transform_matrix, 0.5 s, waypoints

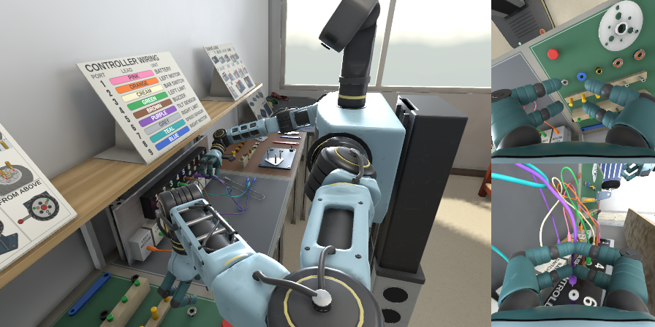R 544 -181 143, -1 91 -42, -1 42 91, 0, tips 19 -5 109, 19 7 110, -19 7 109, -19 -8 109. L 329 329 172, 0 0 -100, 39 92 0, 26, tips 19 21 109, 19 -21 109, -19 -21 109, -19 21 109. Base. Camera 99 666 660, 28 -85 -44, -96 -29 -4
right matrix: -1.000 -0.006 -0.009 0.544 -0.010 0.424 0.906 -0.181 -0.002 0.906 -0.424 0.143; gripper: 0.000; thumb: 0.019 -0.005 0.109; index: 0.019 0.007 0.110; middle: -0.019 0.007 0.109; ring: -0.019 -0.008 0.109
left matrix: -0.923 0.385 0.003 0.329 0.385 0.923 -0.003 0.329 -0.004 -0.002 -1.000 0.172; gripper: 0.026; thumb: 0.019 0.021 0.109; index: 0.019 -0.021 0.109; middle: -0.019 -0.021 0.109; ring: -0.019 0.021 0.109
base: 0.000 0.000 0.000

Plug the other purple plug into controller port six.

right matrix: -1.000 -0.007 -0.002 0.553 -0.005 0.422 0.906 -0.187 -0.006 0.906 -0.422 0.148; thumb: 0.019 0.002 0.104; index: 0.019 -0.001 0.103; middle: -0.019 0.000 0.103; ring: -0.019 -0.001 0.104
left matrix: -0.926 0.377 0.000 0.329 0.377 0.926 -0.004 0.329 -0.002 -0.004 -1.000 0.172; gripper: 0.027; middle: -0.019 -0.020 0.109
